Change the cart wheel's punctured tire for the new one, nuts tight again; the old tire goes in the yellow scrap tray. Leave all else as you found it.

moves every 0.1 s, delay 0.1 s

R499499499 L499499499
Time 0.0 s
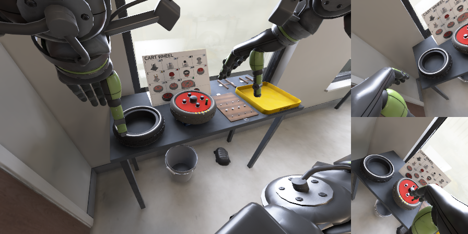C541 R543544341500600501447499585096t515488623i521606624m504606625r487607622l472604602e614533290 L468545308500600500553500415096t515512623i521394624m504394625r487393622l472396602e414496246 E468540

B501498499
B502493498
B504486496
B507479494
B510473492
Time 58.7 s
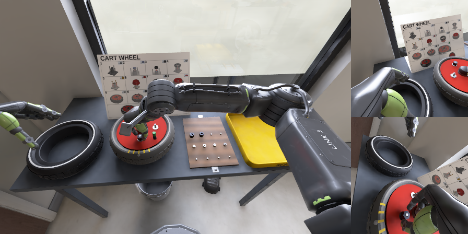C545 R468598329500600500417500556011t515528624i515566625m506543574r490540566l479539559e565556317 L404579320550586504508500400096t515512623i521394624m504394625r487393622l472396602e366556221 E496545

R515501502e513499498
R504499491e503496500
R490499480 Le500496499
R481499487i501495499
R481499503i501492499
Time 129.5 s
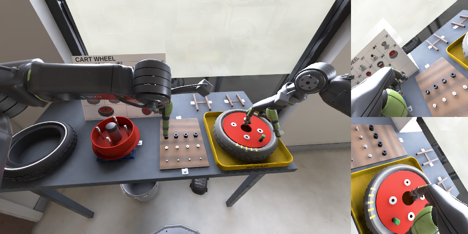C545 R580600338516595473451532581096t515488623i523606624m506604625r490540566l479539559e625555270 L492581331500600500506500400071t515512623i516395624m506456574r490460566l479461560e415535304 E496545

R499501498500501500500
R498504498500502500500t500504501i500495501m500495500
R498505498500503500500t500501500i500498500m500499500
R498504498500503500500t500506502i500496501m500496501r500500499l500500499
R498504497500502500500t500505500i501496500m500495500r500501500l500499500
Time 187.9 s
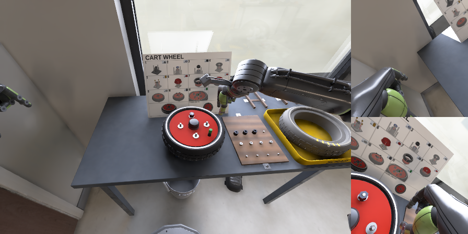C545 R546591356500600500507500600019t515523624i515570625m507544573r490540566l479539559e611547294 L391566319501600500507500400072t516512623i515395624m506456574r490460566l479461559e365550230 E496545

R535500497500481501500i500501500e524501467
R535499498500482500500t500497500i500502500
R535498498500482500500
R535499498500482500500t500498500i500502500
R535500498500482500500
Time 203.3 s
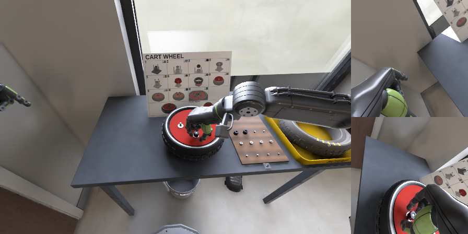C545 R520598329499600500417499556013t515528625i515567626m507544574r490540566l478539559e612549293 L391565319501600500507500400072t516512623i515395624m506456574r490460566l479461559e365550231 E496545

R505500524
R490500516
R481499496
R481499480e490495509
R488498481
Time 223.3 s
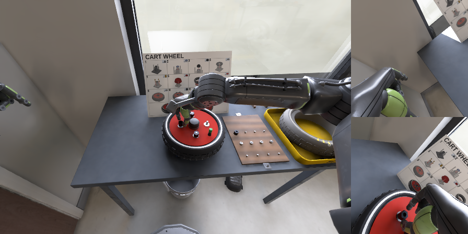C545 R506597347500600500452500588012t515527625i516566626m507543574r490541565l479539560e593546308 L391565319501600500507500400072t516512623i515395624m506456574r490460566l479461559e365549231 E496545

R487499479
R503499479t504505499e505497497
R520499493e518497490
R527499509
R516500519
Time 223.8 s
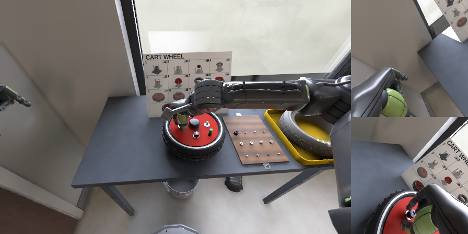C545 R506597342499600501451499587013t515528624i516570626m507543574r490541566l479539560e596545306 L391566319501600500507500400072t516512623i515395624m506456574r490460566l479461559e365550231 E496545

R498500519t500499500
R481499505i499498499
R475499489i499500500
R487499479
R504498479t504505500
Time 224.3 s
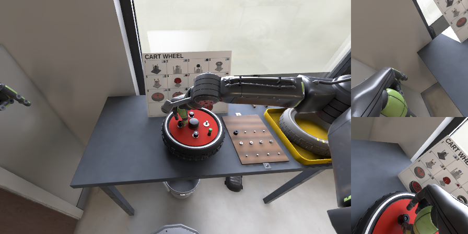C545 R502597345500600500452500588016t512523624i515565625m507543574r490541566l479539560e589546309 L391565319500600500507500400072t516512623i515395624m506456574r490460566l479461559e364549231 E496545

R521499493e518497490
R527499509t500501500
R516500519i500498499
R498501519i500494498
R480499505i500498499
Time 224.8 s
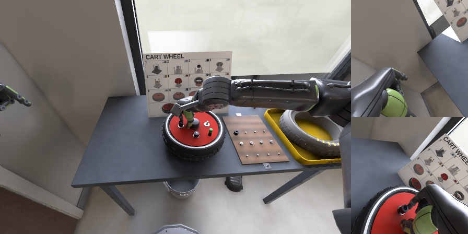C545 R508598345500600500452500588012t515528624i515567626m507543574r490541566l479539560e595546306 L391565319500600500507500400072t516512623i515395624m506456574r490460566l479461559e365549231 E496545

R475499489
R487498479
R504498480t504505500
R521499493
R527500509e521499488
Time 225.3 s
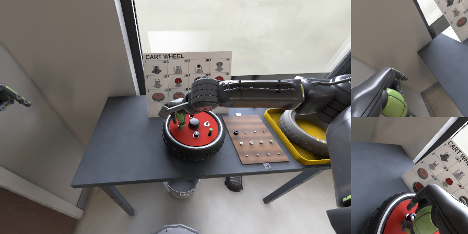C545 R503597341500600500452500588011t515528624i515565625m507543574r490541566l479539560e593546308 L391566319501600500507500400072t516512623i515395624m506456574r490460566l479461559e365550231 E496545

R516500519i500499500e506499496
R499500519t500499500i500494500e491500505
R481499505i500498500e480498511
R475499489i500499500
R487498479
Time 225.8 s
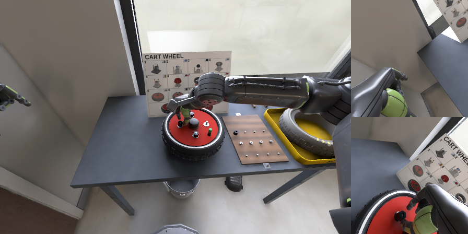C545 R503598346500600500452500588015t511524625i515566625m507543574r490541566l479539560e589545309 L391565319500600500507500400072t516512623i515395624m506456574r490460566l479461559e364549231 E496545

R505498480t504505499
R521499494
R527499509t500501500
R516500519
R498501518i500494499
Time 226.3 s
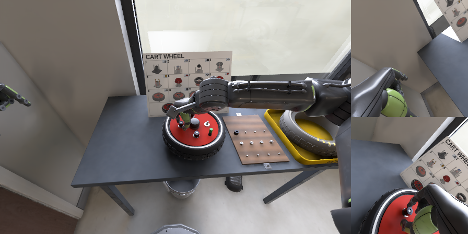C545 R508597344500600500452500588013t515528624i515569626m507543574r490541566l479539560e596546306 L391565319501600500507500400072t516512623i515395624m506456574r490460566l479461559e365549231 E496545

R480499505e481497511
R475499490e479496511
R487498480i499500500e492497504
R505498479t505505499e507498496
R521499493t501502500
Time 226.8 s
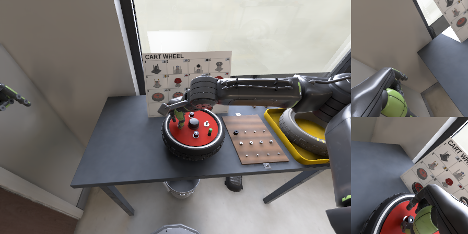C545 R501597342500600500452500588012t514527625i515565625m507543574r490541566l479539560e591545309 L391566319501600500507500400072t516512623i515395624m506456574r490460566l479461559e365550231 E496545

R527500509
R516500519i500498499
R499500519i501494499
R481499505
R475499489i500499500
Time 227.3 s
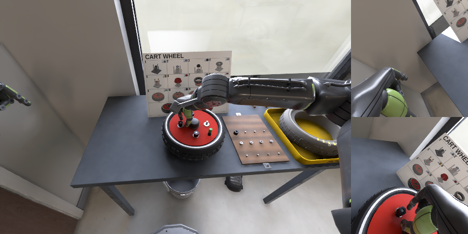C545 R506597347500600500452500588011t515528625i515566625m507543574r490541566l479539560e591546308 L391565319500600500507500400072t516512623i515395624m506456574r490460566l479461559e364549231 E496545

R487499479i499500500
R504499480t505505499e507495496
R521499494t501501499e518497490
R527499509
R516500519i500498500
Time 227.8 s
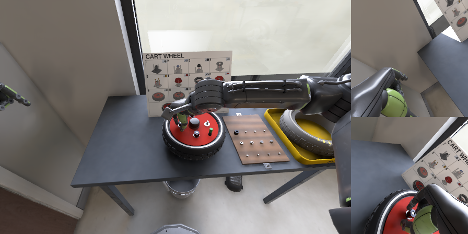C545 R504597341499600500452499587012t516528624i515568626m507543574r490541566l479539560e593545308 L391565319501600500507500400072t516512623i515395624m506456574r490460566l479461559e365549231 E496545

R498500518i501494499
R481499505
R475499489i500500499
R487499480i500501500
R504499480t504505500
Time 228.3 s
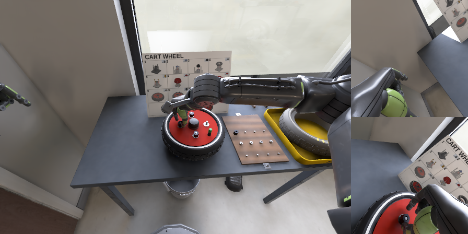C545 R502598345500600500452500588016t512523624i515565625m507543574r490541566l479539560e589545309 L391565319500600500507500400072t516512623i515395624m506456574r490460566l479461559e365549231 E496545

R521499493e518498490
R527499508e521498488
R515500519i499498500
R498500519i499493499
R481499505i500498500
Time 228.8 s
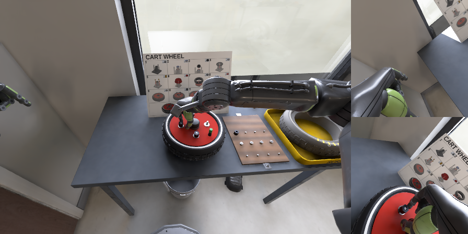C545 R508598345500600500452500588012t515528624i515568626m507543574r490541566l479539560e595546306 L391565319500600500507500400072t516512623i515395624m506456574r490460566l479461559e365549231 E496545

R474499491
R481499489t503501500
Rt505506500
Rt501502500
hold
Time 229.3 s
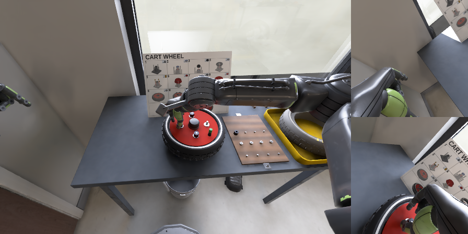C545 R500598345500600500452500588011t516528625i515566626m507543574r490541566l479539560e588546310 L391566319501600500507500400072t516512623i515395624m506456574r490460566l479461559e365549231 E496545

R503499497
R506499489
R512498483
R521498494e518498490
R526499509e521498488
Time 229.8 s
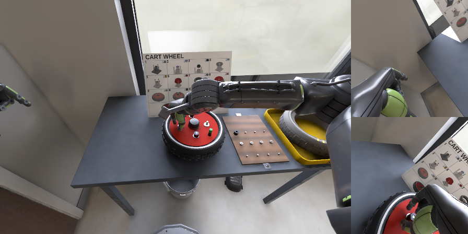C545 R503598340500600500452500588011t516528625i515566626m507543574r490541566l479539560e593545308 L391566319501600500507500400072t516512623i515395624m506456574r490460566l479461559e365549231 E496545

R515500519i499498499
R498500519
R481499505
R476500489
R487499479
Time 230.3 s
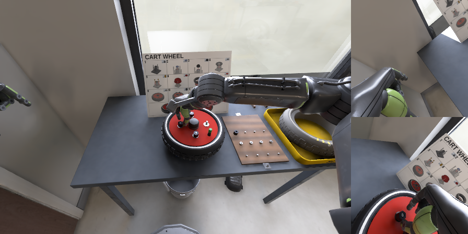C545 R503598346500600500452500588015t511524625i515566625m507543574r490541566l479539560e589545309 L391565319500600500507500400072t516512623i515395624m506456574r490460566l479461559e364549231 E496545

R504498480t504505499
R521499493
R527499509e521499488
R516500519t500499500e506498496
R498500519t499499500i500494499e492500505
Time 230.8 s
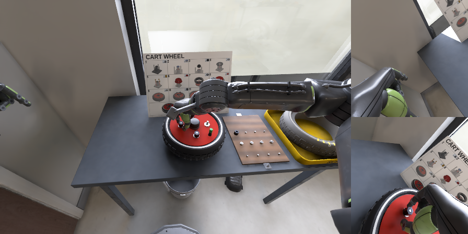C545 R507598343500600501452499588013t516529624i515571626m507543574r490541566l479539560e595545306 L391565319501600500507500400072t516512623i515395624m506456574r490460566l479461559e365549231 E496545

R481500505e481500511
R475500489e479498511
R487499479
R505498480t505505500
R521498494t502502500
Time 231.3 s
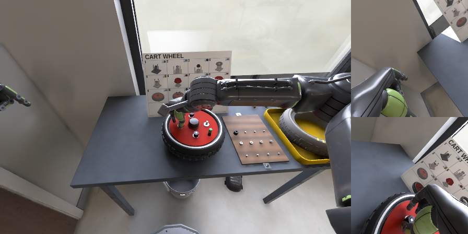C545 R501598342500600500452500588013t514527624i515565625m507543574r490541566l479539560e591545309 L391566319501600500507500400072t516512623i515395624m506456574r490460566l479461559e365549231 E496545

R526499509
R516500519i500498500
R499501518i500494499
R481499505i500498500
R475499489i499500500e479496511
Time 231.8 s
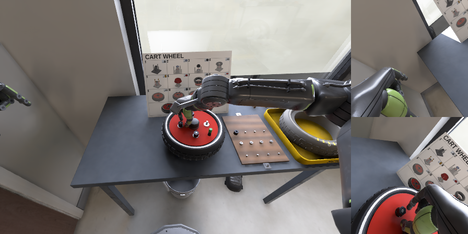C545 R507598347500600500452500588011t516528624i515566625m507543574r490541566l479539560e593546307 L391565319500600500507500400072t516512623i515395624m506456574r490460566l479461559e364549231 E496545

R486499480t502501500e492494504
R504498480t503505499e505499497
R521499493t500501500e519500490
R527499509e522502488
R516500519e507502496
